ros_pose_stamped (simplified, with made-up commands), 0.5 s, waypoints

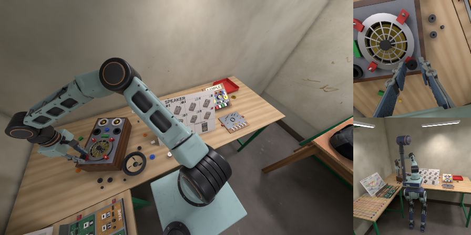R 380 459 955, 0 0 -100, -96 27 0, 33. Base. Head -24 52. Camera -12 104 1548, 56 -25 -79, -41 -91 0
pose: {position: {x: 0.3804, y: 0.4592, z: 0.9552}, orientation: {x: -0.602, y: 0.798, z: 0.000, w: 0.002}}
gripper: {position: 0.0327}
base: {forward: 0.0000, left: 0.0000, turn_left: 0.000}
head: {pan: -0.420, tilt: 0.909}

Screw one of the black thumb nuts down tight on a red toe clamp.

pose: {position: {x: 0.3804, y: 0.4591, z: 0.9550}, orientation: {x: -0.598, y: 0.801, z: 0.000, w: 0.002}}
gripper: {position: 0.0127}
head: {pan: -0.419, tilt: 0.908}
